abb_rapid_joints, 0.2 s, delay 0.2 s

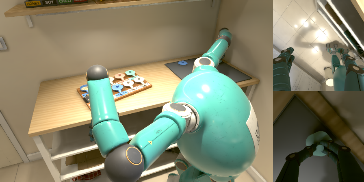R joints 121 127 -138 30 -49 77 -85, 77 -873 904, 4 -11 -99, -99 -10 -2, 7, tips 0 -11 144, 12 12 146, -12 13 147. L joints 120 115 -62 127 -57 106 -45, 323 359 1056, 1 0 -100, 0 -100 0, 126, tips 0 75 145, 12 -74 147, -12 -74 147. Torso joints 391. Base. Camera -62 750 1578, 43 -71 -56, -87 -49 -4
T_ROB_R: MoveAbsJ [120.8,127.3,-137.7,30.4,-49.3,76.8,-85.4], vmax, fine, tool0;
T_ROB_R: g_MoveTo 6.5;
T_ROB_R: Set_thumb [0.0,-11.2,144.4];
T_ROB_R: Set_index [11.5,12.0,145.8];
T_ROB_R: Set_middle [-11.5,12.9,146.6];
T_ROB_L: MoveAbsJ [120.0,115.2,-62.2,126.9,-57.4,105.6,-44.6], vmax, fine, tool0;
T_ROB_L: g_MoveTo 126.1;
T_ROB_L: Set_thumb [0.0,75.1,145.4];
T_ROB_L: Set_index [11.5,-74.1,146.5];
T_ROB_L: Set_middle [-11.5,-74.1,146.5];
Set_torso [390.5];
Set_base [0.0,0.0,0.0];

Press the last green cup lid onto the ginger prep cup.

T_ROB_R: MoveAbsJ [101.1,133.2,-109.6,45.9,-57.2,79.8,-76.1], vmax, fine, tool0;
T_ROB_R: g_MoveTo 0.0;
T_ROB_R: Set_thumb [0.0,1.5,139.0];
T_ROB_R: Set_index [11.5,2.3,142.2];
T_ROB_R: Set_middle [-11.5,1.0,142.1];
